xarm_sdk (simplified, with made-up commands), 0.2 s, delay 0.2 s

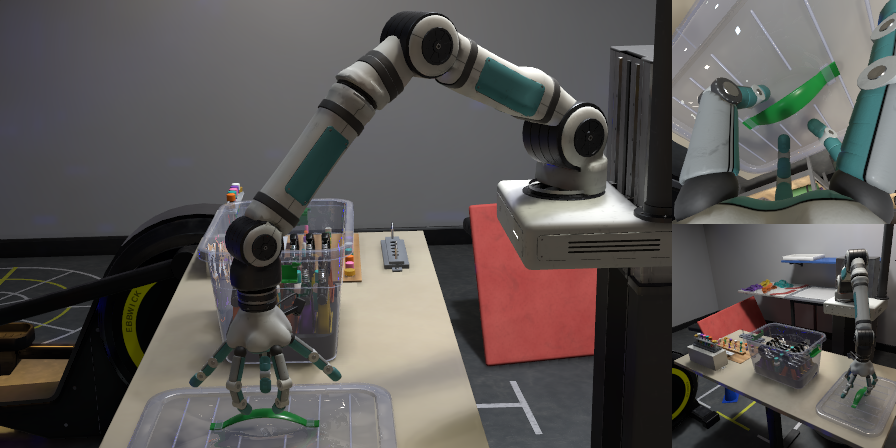R 588 310 61, -1 0 -100, -1 100 0, 64, tips 0 -39 147, 113 -36 129, 24 33 147, -24 33 147, -111 -36 131. Base. Camera 436 1735 718, 2 -97 -26, -100 -1 -3
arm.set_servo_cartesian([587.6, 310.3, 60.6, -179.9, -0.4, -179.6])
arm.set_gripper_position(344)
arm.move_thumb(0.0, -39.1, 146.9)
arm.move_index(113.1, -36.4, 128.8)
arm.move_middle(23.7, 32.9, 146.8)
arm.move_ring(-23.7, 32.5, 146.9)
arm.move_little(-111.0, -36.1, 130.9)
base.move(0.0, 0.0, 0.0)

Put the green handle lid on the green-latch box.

arm.set_servo_cartesian([588.1, 311.5, 27.9, -180.0, -0.2, -179.6])
arm.set_gripper_position(239)
arm.move_thumb(0.0, -28.3, 144.9)
arm.move_index(111.1, -36.4, 129.8)
arm.move_middle(17.3, 24.4, 144.8)
arm.move_ring(-17.4, 24.0, 144.9)
arm.move_little(-112.0, -36.0, 129.9)
base.move(0.0, -0.1, 0.0)
